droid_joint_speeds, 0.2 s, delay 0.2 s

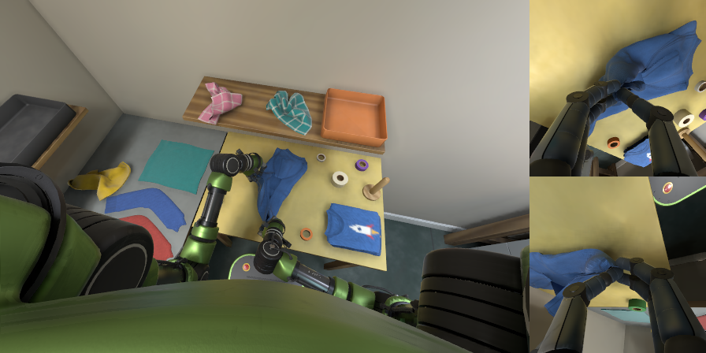R joints -72 -21 113 -55 -84 -69, 294 26 50, 34 24 -91, -84 50 -19, 0, tips 0 -1 141, 12 6 145, -12 4 143. L joints -8 -8 115 34 -66 138, 484 87 122, 16 -17 -97, 66 -72 23, 0, tips 0 8 146, 12 -5 147, -12 -6 147. Torso joints 670. Base. Camera 95 8 876, 45 6 -89, 13 -99 0

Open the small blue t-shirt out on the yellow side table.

[0.00, 0.00, 0.00, 0.00, 0.00, 0.00, 1.00, 0.000, 0.000, 0.000, 0.000, 0.000, 0.000, 0.000, 0.000, 0.000, 0.14, -0.30, 0.23, 0.03, 0.07, -0.03, 1.00, 0.000, 0.000, 0.000, 0.000, 0.000, 0.000, 0.000, 0.000, 0.000, 0.000, 0.000, 0.000, 0.00]
